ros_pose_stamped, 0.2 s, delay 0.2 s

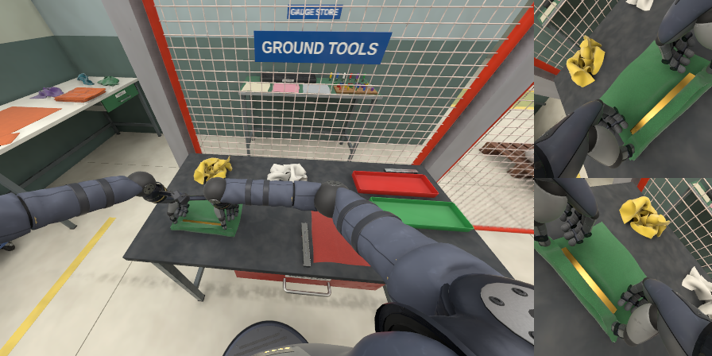R 515 40 888, -33 4 -94, 94 -11 -33, 29, tips 15 25 124, 22 69 126, 3 69 125, -13 67 122, -28 70 110. L 583 208 889, -28 17 -94, -81 49 33, 28, tips 15 -25 124, 21 -68 125, 4 -67 125, -13 -68 122, -28 -69 110. Base. Head -15 45. Camera 129 -21 1482, 68 -18 -71, -26 -97 0
right_pose: {position: {x: 0.5152, y: 0.0401, z: 0.8879}, orientation: {x: -0.738, y: -0.653, z: 0.113, w: 0.126}}
right_gripper: {position: 0.0290}
right_thumb: {thumb_x: 0.0153, thumb_y: 0.0247, thumb_z: 0.1242}
right_index: {index_x: 0.0215, index_y: 0.0687, index_z: 0.1256}
right_middle: {middle_x: 0.0028, middle_y: 0.0687, middle_z: 0.1254}
right_ring: {ring_x: -0.0128, ring_y: 0.0674, ring_z: 0.1218}
right_little: {little_x: -0.0283, little_y: 0.0698, little_z: 0.1095}
left_pose: {position: {x: 0.5826, y: 0.2084, z: 0.8885}, orientation: {x: 0.484, y: -0.859, z: -0.145, w: 0.082}}
left_gripper: {position: 0.0279}
left_thumb: {thumb_x: 0.0152, thumb_y: -0.0246, thumb_z: 0.1243}
left_index: {index_x: 0.0208, index_y: -0.0680, index_z: 0.1253}
left_middle: {middle_x: 0.0043, middle_y: -0.0670, middle_z: 0.1250}
left_ring: {ring_x: -0.0129, ring_y: -0.0682, ring_z: 0.1218}
left_little: {little_x: -0.0278, little_y: -0.0686, little_z: 0.1098}
base: {forward: 0.0000, left: 0.0000, turn_left: 0.000}
head: {pan: -0.260, tilt: 0.786}

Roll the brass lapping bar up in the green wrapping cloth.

right_pose: {position: {x: 0.5235, y: 0.0370, z: 0.8892}, orientation: {x: -0.739, y: -0.654, z: 0.109, w: 0.120}}
right_gripper: {position: 0.0306}
right_thumb: {thumb_x: 0.0154, thumb_y: 0.0235, thumb_z: 0.1249}
right_index: {index_x: 0.0211, index_y: 0.0690, index_z: 0.1254}
right_middle: {middle_x: 0.0039, middle_y: 0.0704, middle_z: 0.1256}
right_ring: {ring_x: -0.0123, ring_y: 0.0702, ring_z: 0.1214}
right_little: {little_x: -0.0280, little_y: 0.0716, little_z: 0.1090}
left_pose: {position: {x: 0.5910, y: 0.2056, z: 0.8900}, orientation: {x: 0.485, y: -0.860, z: -0.139, w: 0.077}}
left_gripper: {position: 0.0303}
left_thumb: {thumb_x: 0.0153, thumb_y: -0.0232, thumb_z: 0.1245}
left_index: {index_x: 0.0208, index_y: -0.0690, index_z: 0.1253}
left_middle: {middle_x: 0.0043, middle_y: -0.0690, middle_z: 0.1250}
left_ring: {ring_x: -0.0132, ring_y: -0.0702, ring_z: 0.1220}
left_little: {little_x: -0.0273, little_y: -0.0718, little_z: 0.1089}
base: {forward: -0.0001, left: 0.0000, turn_left: 0.000}
head: {pan: -0.259, tilt: 0.787}
